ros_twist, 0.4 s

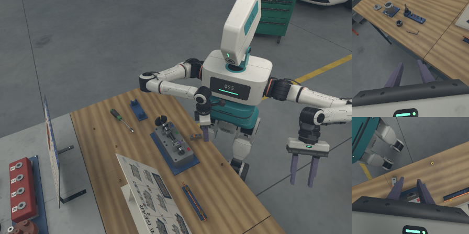R 361 -34 112, 1 11 -99, 90 43 5, 46. L 485 399 192, 54 19 -82, 20 -97 -9, 50. Base. Camera 1046 186 1025, -59 -33 -73, -44 90 -5

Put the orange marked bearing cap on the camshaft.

right_twist: {linear: {x: -0.086, y: -0.149, z: -0.096}, angular: {x: -0.20, y: -0.01, z: 0.36}}
right_gripper: {position: 0.046}
left_twist: {linear: {x: 0.000, y: 0.000, z: 0.000}, angular: {x: 0.00, y: 0.00, z: 0.00}}
left_gripper: {position: 0.050}
cmd_vel: {linear: {x: 0.000, y: 0.000}, angular: {z: 0.000}}
